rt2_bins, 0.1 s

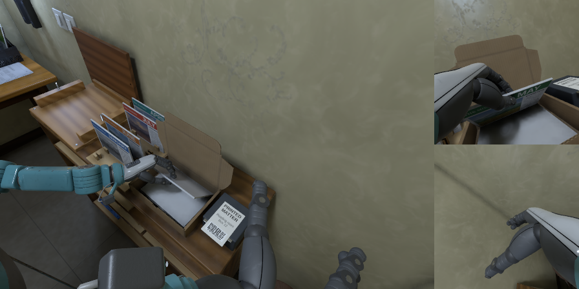R 498 -372 476, 96 26 -10, 23 -93 -28, 96, tips 15 -12 123, 21 106 124, 4 106 125. L 553 -1 114, 53 -50 -69, -83 -12 -55, 5, tips 16 -38 125, 21 -59 125, 5 -58 126. Base. Camera 350 -372 700, 51 47 -72, 72 -70 6

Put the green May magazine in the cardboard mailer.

0 128 128 128 128 128 128 0 128 128 128 128 128 128 128 128 128 122 127 119 125 140 128 195 128 133 128 128 125 128 128 123 128 128 128 128
